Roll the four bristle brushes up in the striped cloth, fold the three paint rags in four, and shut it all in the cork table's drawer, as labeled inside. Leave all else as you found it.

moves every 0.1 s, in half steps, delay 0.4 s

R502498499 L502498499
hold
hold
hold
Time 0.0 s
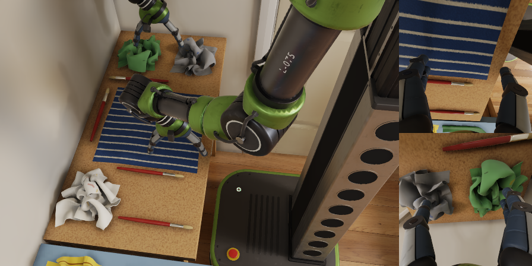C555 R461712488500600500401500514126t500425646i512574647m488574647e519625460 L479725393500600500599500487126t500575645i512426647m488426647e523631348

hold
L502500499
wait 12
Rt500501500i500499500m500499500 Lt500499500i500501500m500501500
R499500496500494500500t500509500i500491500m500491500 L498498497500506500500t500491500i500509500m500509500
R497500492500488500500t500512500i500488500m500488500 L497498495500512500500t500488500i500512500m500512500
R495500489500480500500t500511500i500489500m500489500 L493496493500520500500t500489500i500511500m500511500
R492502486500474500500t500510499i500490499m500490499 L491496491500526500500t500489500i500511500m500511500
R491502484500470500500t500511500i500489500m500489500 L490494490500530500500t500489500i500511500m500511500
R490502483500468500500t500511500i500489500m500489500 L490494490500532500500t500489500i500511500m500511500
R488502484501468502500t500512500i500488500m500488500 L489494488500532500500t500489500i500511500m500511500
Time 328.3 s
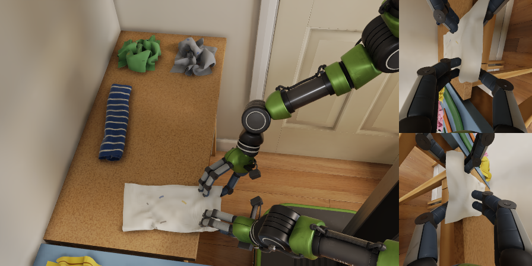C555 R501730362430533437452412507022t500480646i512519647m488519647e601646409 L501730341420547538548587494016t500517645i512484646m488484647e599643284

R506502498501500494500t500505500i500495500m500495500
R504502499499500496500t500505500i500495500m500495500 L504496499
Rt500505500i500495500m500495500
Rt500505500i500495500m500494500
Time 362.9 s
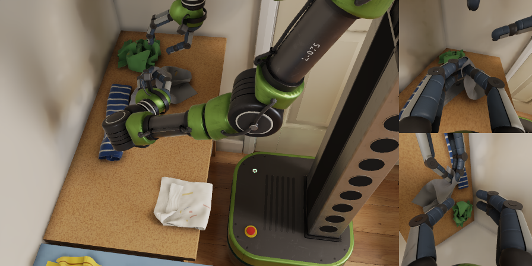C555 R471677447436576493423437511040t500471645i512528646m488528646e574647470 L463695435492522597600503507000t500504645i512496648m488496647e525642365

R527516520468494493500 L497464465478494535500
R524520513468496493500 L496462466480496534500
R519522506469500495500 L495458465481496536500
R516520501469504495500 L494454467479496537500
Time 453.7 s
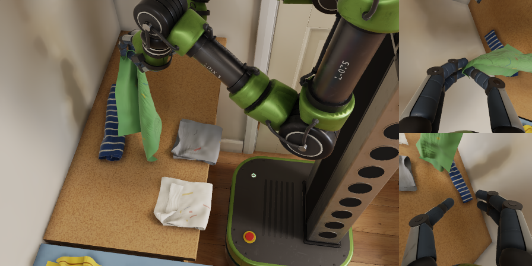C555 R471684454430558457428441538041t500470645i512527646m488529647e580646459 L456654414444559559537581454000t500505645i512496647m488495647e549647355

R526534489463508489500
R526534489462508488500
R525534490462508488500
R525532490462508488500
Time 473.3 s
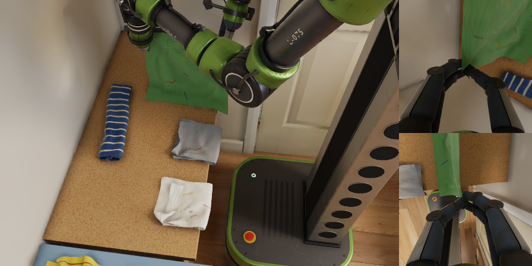C555 R513685458480596517514485598000t500495646i512503647m488503647e613636462 L459685465501573568490568428000t500504645i512496647m488495647e524638380

R508536539506500498500 L508534539
R507536537506500498500 L507534537
R507534537506500498500 L507532537
R507534537506500498500 L507534537499500498500
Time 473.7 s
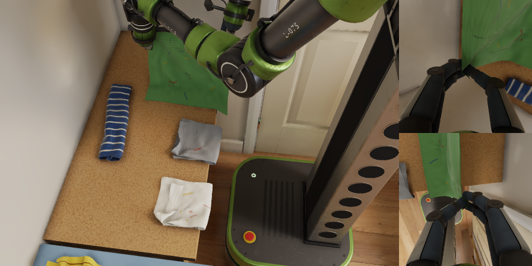C555 R514691465481596522514480597000t500495646i512503647m488503647e612635456 L461691473502574568489567427000t500504645i512496647m488495647e522636386

R508532536 L508532536
R506524525504502499500 L506522525
hold
L502502503
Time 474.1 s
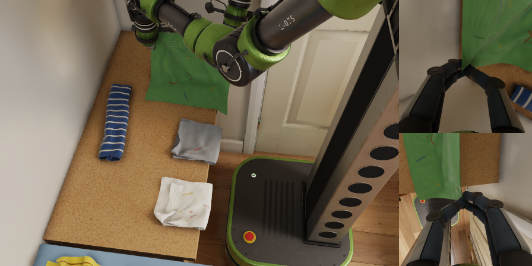C555 R515697472482595525513477596000t500495646i512503647m488503647e610636451 L461697479502574567489567427000t500504645i512496647m488495647e519633391

hold
hold
hold
hold
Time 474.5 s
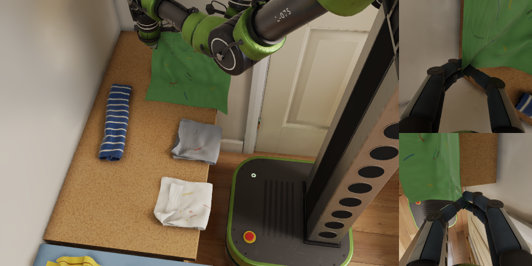C555 R516700475483595526514476596000t500495646i512503647m488503647e609636449 L462700483502574567490567426000t500504645i512496647m488495647e518631394

hold
L500498497
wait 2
R498504480 L499504481
R496508463497500500500 L496508466500502500500
R496512449 L494514453
R495514445 L491514450
R494514443 L492514447
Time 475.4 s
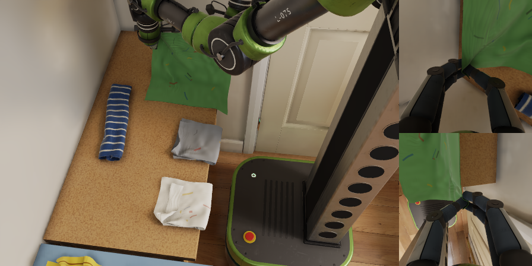C555 R516700475483595527514476596000t500495646i512503647m488503647e609636449 L462700483502574567490567426000t500504645i512496647m488495647e518630394

R494514443498500501500 L493514449
R493518446497500500500 L494516450
R495522447 L494522453499502498500
R495528452497500500500 L493528456
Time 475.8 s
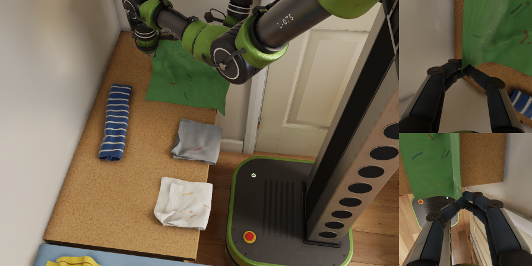C555 R515702468483595526514476596000t500495646i512503647m488503647e611636455 L461703476503574567489567426000t500504645i512496647m488495647e519633390

R496532453 L493532459
R496536456496500501500 L494534460
R496536456 L494536460502500499500
R496536456 L494538460
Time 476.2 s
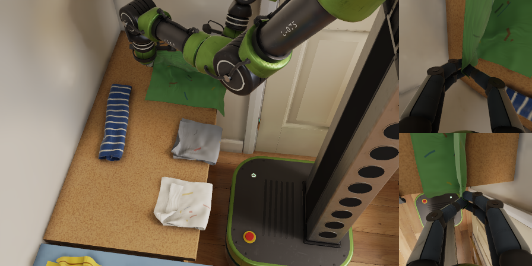C555 R513706459484595525514477596000t500495646i512503647m488503647e611637463 L459706468504574567489567426000t500504645i512496647m488495647e520635385

R497538458t500523487 L495538462
R498542462 L496540466
R498544467497500500500 L496544471
R498546470 L496546473499502498500
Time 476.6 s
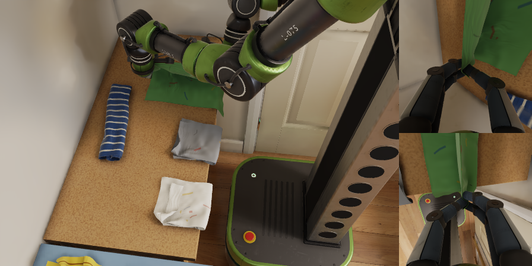C555 R512712451484596523514479597000t500495646i512503647m488503647e607638470 L458712461505574567489567427000t500504645i512496647m488495647e520637382

R496548471 L494548475
R498548470 L494548475
R498546472 L497546475
R501532480498500501500 L499532481
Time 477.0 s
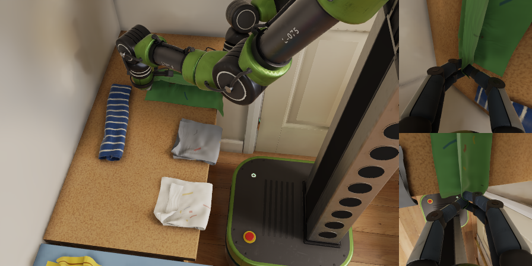C555 R512719446484596522514480597000t500495646i512503647m488503647e603639473 L457720456505574567490567427000t500504645i512496647m488495647e519637381

R502518489
hold
hold
hold
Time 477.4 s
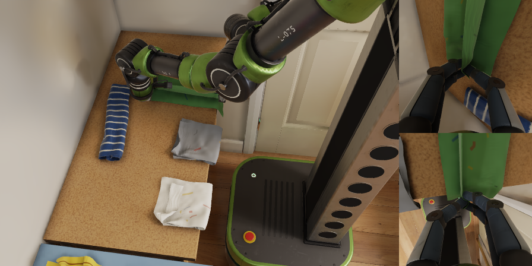C555 R511727442484596522514480597000t500495646i512503647m488503647e599641475 L456727452506574567490567427000t500504645i512496647m488495647e516635381

hold
R501500494 L499496496
R500498493t500516491i500489494m500487493 L498494494t500485491i500511494m500513493
R499498488t500498497i500505498m500505498 L499492488t500503498i500495499m500497498
R500496486t500482500i500519500m500518500 L500492486t500519500i500485499m500481499
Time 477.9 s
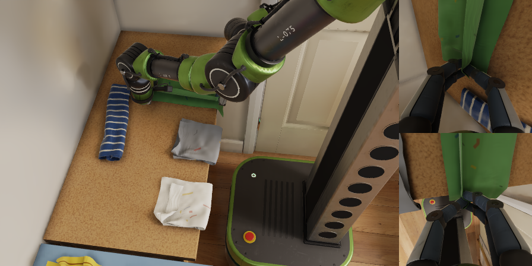C555 R511728441484596522514481597000t500495646i512503647m488503647e599641475 L456728452506574567490567426000t500504645i512496647m488495647e516635381

R500496483t500475500m500524500 L500490483t500524501i500478500
R499496481t500476501i500523500m500523500 L500490483t500523501i500478500m500479500
R499496481t500488500i500513500m500513500 L499490481t500511501i500486501m500489501
R499496478i500507500m500505500 L499490478t500504500i500494500
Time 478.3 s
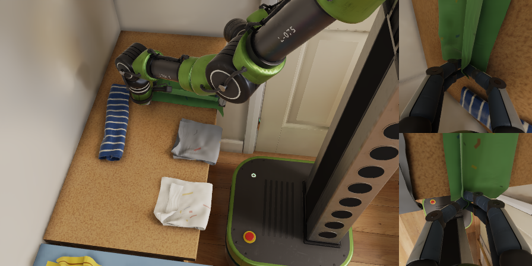C555 R511728440484596521514481597000t500495644i512505646m488505646e598641475 L456727451506574567490567426000t500506644i512494646m488493646e516635381

R499496478 L498490477
R500494476t500501500 L497488475
R497492475 L499488474
R499488474 L499490474
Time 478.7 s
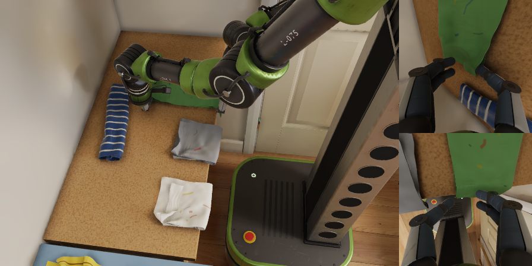C555 R510727437484596522514481597041t500470645i512528646m488528647e596642476 L455726448506574567490567426040t500529645i512472646m488472647e518637378

R496482473 L499486474
R499476474 L497482475
R497468475 L500474476
R498460477 L499464478
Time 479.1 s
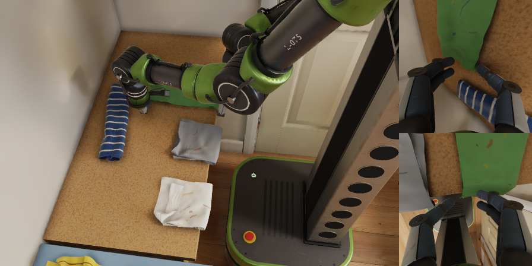C555 R510726434484596522514481597041t500471645i512528646m488528647e594642477 L455724444506574567490567426041t500529645i512472646m488472647e520638376

R499450478 L499454478
R499440481 L498448480
R500432483 L499438481
R500430486 L500436486
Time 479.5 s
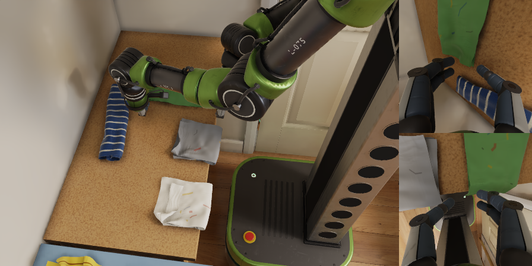C555 R509722430484596522514481597041t500471645i512528646m488528647e592643478 L454721440506574567490567426041t500529645i512472646m488472647e522640373

R500448490 L501450492
R501470494
hold
L502496499
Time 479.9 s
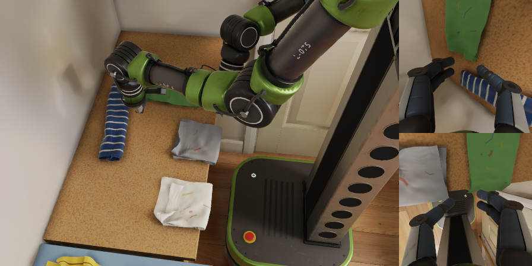C555 R509713427484596521514481597041t500471645i512528646m488528647e592643479 L454713437506574567490567426041t500529645i512472646m488472647e525641370

hold
hold
R500496510503486505500t500492500i500507500m500507500 L509496496503492498500t500507500i500492500m500493499
R498496521509474509500 L517494493507484495500
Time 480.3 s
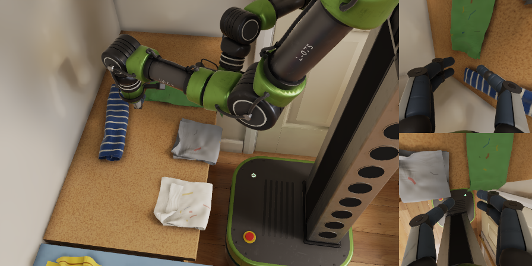C555 R509708426484596522514481597041t500471645i512528646m488528647e591643479 L454708437506574567490567426041t500529645i512472646m488472647e526642369

R495494531511464512500 L525492490510478493500m500494500
R494494533512462514500 L526492489511474492500
R494492533513460515500 L526490489511474492500
R495494535513460515500 L527492490511474492500
R494494536513460515500 L527492490510474493500
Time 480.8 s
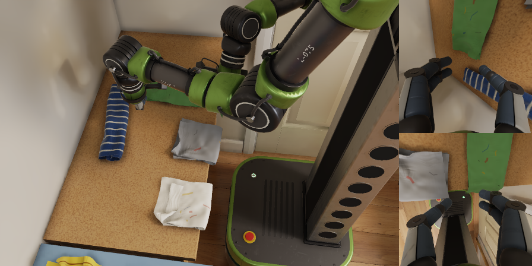C555 R508707428479595522507479597052t500465645i512534646m488534647e592642480 L455707436504573568494568427052t500535645i512466646m488466646e527642368

R494494536513460515500 L527492490511474492500
R493492535513460515500 L527492490511474492500
R493492535513460515500 L527490490511474492500
R494494536515460514500 L527490490511474492500
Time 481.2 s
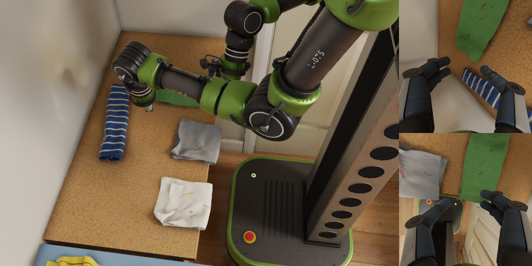C555 R507706433467591523487472595055t500463645i512535646m488535647e597641480 L459706435497569573508573432055t500536645i512464646m488465647e534644365

R494494536513460515500 L527490490510474493500
R494494536513460515500 L527492490511474492500
R495494535513460515500 L527492490511474492500
R492496530513460515500 L534496493511474492500
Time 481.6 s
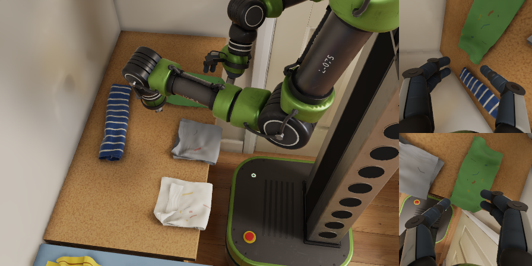C555 R505705439454587520469463588055t500463645i512535646m488535647e602639480 L463705433489565576521576438055t500536645i512464646m488465647e540646361

R493498525513460515500 L540498498510474493500
R492502520513460515500 L544502503511474492500
R492502520514460517500 L548504505511474492500
R489502520514460517500 L548504505511474492500
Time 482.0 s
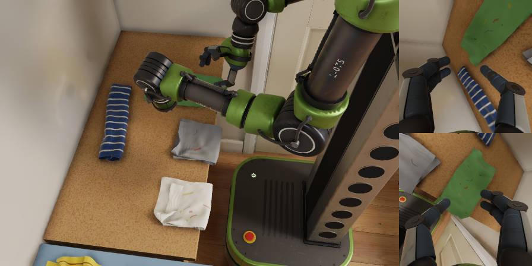C555 R503704445443581515454454576055t500463645i512535646m488535647e608637476 L467703432480561577533578447055t500536645i512464646m488465647e547647357

R489502520515460514500 L548504505511474492500
R489504520515460514500 L547504504511474492500
R489504520513460515500 L546504506511474492500
R489504520513460515500 L546504506510474493500
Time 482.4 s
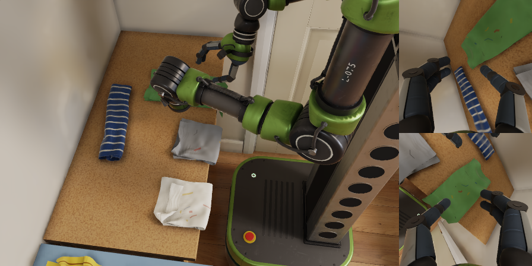C555 R502704449434575506443445561055t500463645i512535646m488535647e611636472 L474704432471557577543579457055t500536645i512464646m488465647e554647353

R489502520513460515500 L546504506511474492500
R489502520513460515500 L548504505510474490500
R489502520513460515500 L547506504510474490500
R489502520515460514500 L546504506511474492500
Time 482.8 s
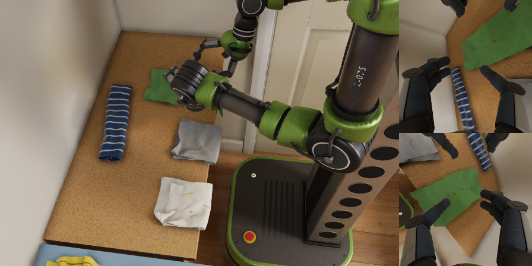C555 R500705452428569496436436542055t500463645i512535646m488535647e612636466 L481704433462554575553579469055t500536645i512464646m488465647e561646348

R489502520514462512500 L543504506510476493500
R493502515510474510500 L532502504508484494500
hold
R500500503502494503500
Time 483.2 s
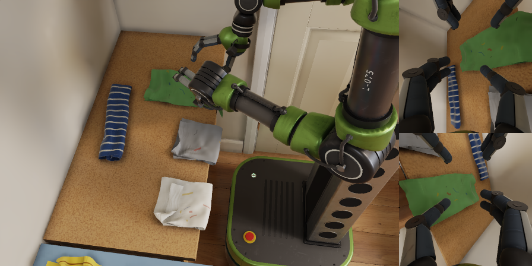C555 R498705455424563484435428523055t500463645i512535646m488535647e612636459 L488705434454552572560578482055t500536645i512464646m488465647e566645342

L503500500
R500500500
hold
hold
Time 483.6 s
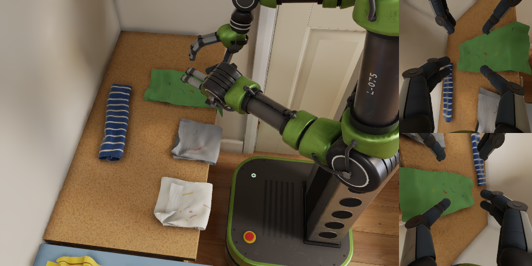C555 R496705457424560477436423510055t500463645i512535646m488535647e610637454 L493705435449551570564577491055t500536645i512464646m488465647e569644338

hold
hold
R500500500 L500500500
L500500503
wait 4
B496499500
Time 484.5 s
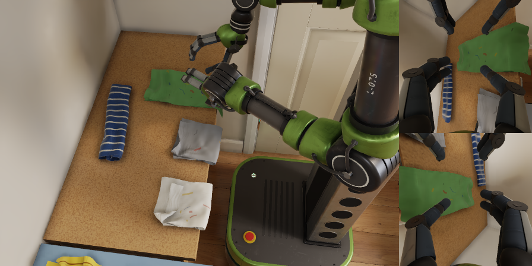C555 R496706457424560476437423509055t500463645i512535646m488535647e609637454 L493706435449551570564576491055t500536645i512464646m488465647e569644338

B485496500
R503498500 B469492500
B456489500
B450487500
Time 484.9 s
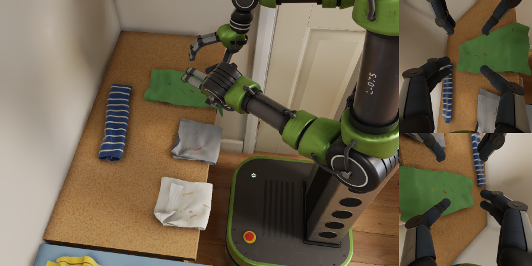C555 R496706457424560476437423509055t500463645i512535646m488535647e609637454 L493706435449551570564576491055t500536645i512464646m488465647e568644338

L510496500 B451487500
B458489500
B471492500
B487497500
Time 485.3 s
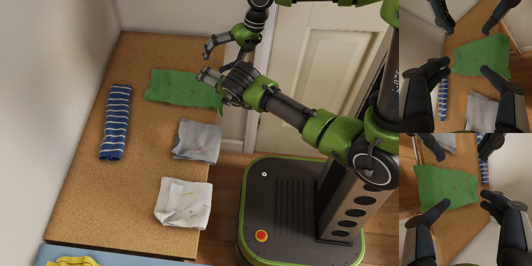C555 R510706458424561476436423509055t500463645i512535646m488535647e621637455 L507706437450551570564576491055t500536645i512464646m488465647e580644339

hold
hold
L498500497500500500500
L507498500
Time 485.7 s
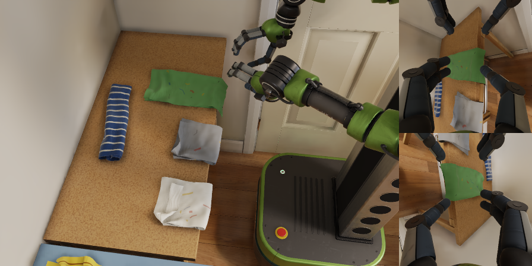C555 R529705461423560476437423509055t500463645i512535646m488535647e640637458 L525705439449550570563577491055t500536645i512464646m488465647e599644341

hold
hold
hold
hold
